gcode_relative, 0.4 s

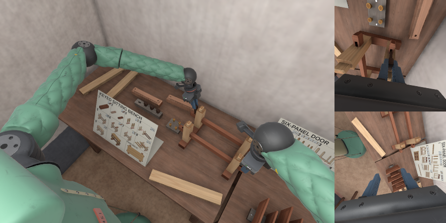R 593 -241 531, 14 1 -99, 99 0 14, 58. L 828 160 211, 4 -32 -95, 99 12 0, 12. Base. Camera 234 -222 1193, 38 40 -83, 71 -70 -1

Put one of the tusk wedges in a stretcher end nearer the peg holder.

T2 G91 G1 X-0.9 Y-0.9 Z-4.3 A0.0 B0.1 C0.5 S0.0
